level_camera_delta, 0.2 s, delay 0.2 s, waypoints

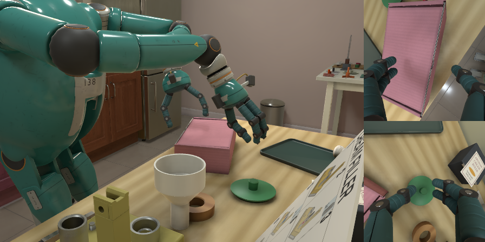R 171 270 746, 49 86 -14, 43 -38 -82, 28, tips 0 -23 145, 12 22 146, -12 22 147. L 16 290 972, 29 89 -36, -94 34 7, 100, tips 0 59 145, 12 -58 147, -12 -58 147. Base. Camera 403, 0 30 95, 100 0 0

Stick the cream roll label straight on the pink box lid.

R515499445474482488499t500500500i500500500m500500500 L586471524501501503499t500500500i500499500m500500500 B500499500
